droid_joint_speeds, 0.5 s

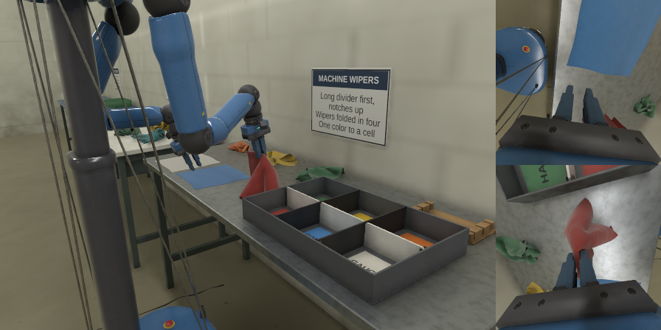R joints -28 4 108 -5 -102 -63, 451 -43 165, 19 0 -98, -98 1 -19, 12. L joints -29 -38 129 -10 -74 -60, 268 153 113, 35 -1 -94, 94 -1 35, 22. Torso joints 816. Base. Camera -264 -1117 512, 50 82 -29, 85 -53 -5

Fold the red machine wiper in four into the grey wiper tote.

[-0.06, -0.11, -0.09, -0.03, 0.26, 0.07, 0.91, 0.00, 0.00, 0.00, 0.00, 0.00, 0.00, 0.77, 0.000, 0.000, 0.000, 0.000]
